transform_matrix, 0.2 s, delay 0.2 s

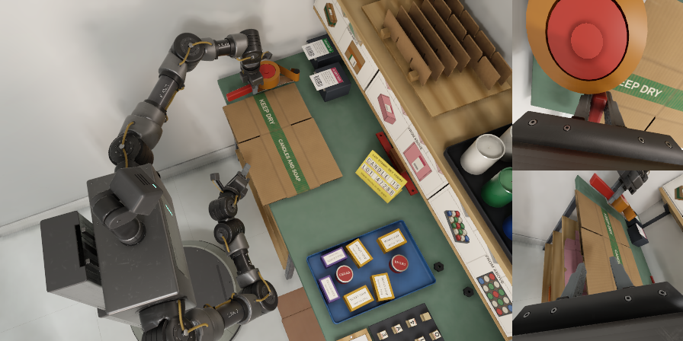R 389 264 82, 52 73 -45, 61 5 79, 44. L 528 608 66, 1 -4 -100, 18 -98 5, 22. Base. Camera 285 -373 1535, 9 39 -91, 96 -29 -3
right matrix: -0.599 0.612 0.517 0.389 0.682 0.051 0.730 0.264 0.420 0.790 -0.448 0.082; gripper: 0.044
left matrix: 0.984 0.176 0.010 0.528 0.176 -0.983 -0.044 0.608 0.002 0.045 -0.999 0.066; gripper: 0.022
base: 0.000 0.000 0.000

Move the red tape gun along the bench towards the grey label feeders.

right matrix: -0.598 0.611 0.518 0.388 0.682 0.048 0.730 0.265 0.421 0.790 -0.445 0.081
left matrix: 0.982 0.187 0.015 0.542 0.187 -0.982 0.011 0.653 0.017 -0.008 -1.000 0.065; gripper: 0.000
